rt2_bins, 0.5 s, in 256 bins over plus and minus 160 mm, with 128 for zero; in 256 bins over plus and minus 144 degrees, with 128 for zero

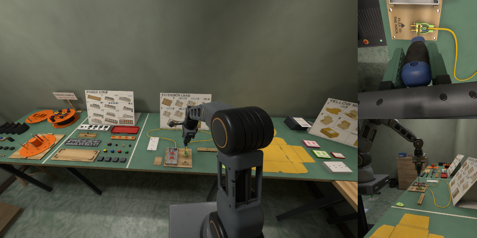R 483 93 192, -2 16 -99, 100 9 -1, 31. Base. Camera 24 162 745, 75 -4 -65, -6 -100 0

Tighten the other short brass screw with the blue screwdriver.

0 128 128 128 128 128 104 196 128 128 128
